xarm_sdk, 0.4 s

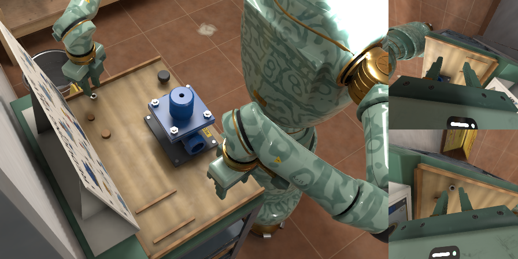R 577 -222 61, 0 0 -100, -87 -49 1, 27. L 465 238 161, 0 1 -100, 100 9 0, 50. Base. Camera 742 456 898, -33 -42 -84, -83 55 4
right.set_servo_cartesian([577.2, -221.7, 60.9, 179.7, 0.1, -60.7])
right.set_gripper_position(205)
left.set_servo_cartesian([465.4, 238.1, 161.0, -179.9, -0.6, 95.0])
left.set_gripper_position(383)
base.move(0.0, 0.0, 0.0)

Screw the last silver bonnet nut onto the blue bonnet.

right.set_servo_cartesian([579.2, -221.8, 28.1, 179.6, 0.1, -59.9])
left.set_servo_cartesian([465.6, 237.8, 160.9, -179.9, -0.6, 95.0])
